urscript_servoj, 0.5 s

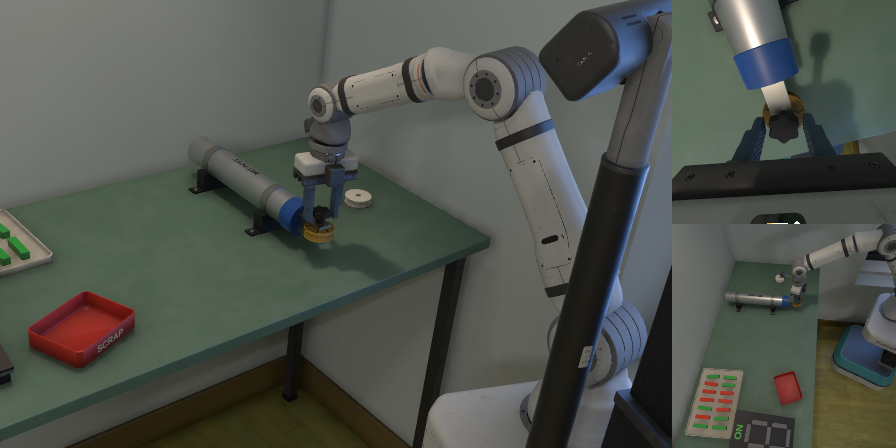R joints -27 32 87 0 61 17, 581 264 99, 0 1 -100, 17 -99 -1, 44. Torso joints 379. Camera -828 774 900, 82 -32 -48, -31 -95 10
servoj([-0.4670, 0.5545, 1.5245, 0.0084, 1.0639, 0.2946])
rq_move(153)
set_torso([0.379])

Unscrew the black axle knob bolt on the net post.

servoj([-0.4690, 0.5564, 1.5198, 0.0027, 1.0702, 1.3495])
